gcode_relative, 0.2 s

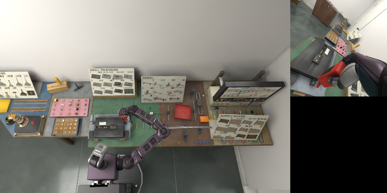R 451 -109 1037, 6 -3 -100, 25 97 -1, 35, tips 20 17 104, 16 65 105, 1 64 105, -12 63 102, -23 59 92. Base. Camera -67 -256 2472, 43 -2 -90, -3 -100 1

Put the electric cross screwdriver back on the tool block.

G91 G1 X0.6 Y-0.5 Z1.3 A-0.1 B0.2 C4.7 S19.6
M100 (thumb) -0.8 -0.9 1.0
M100 (index) 0.0 -0.9 0.0
M100 (ring) 0.4 -1.4 0.2
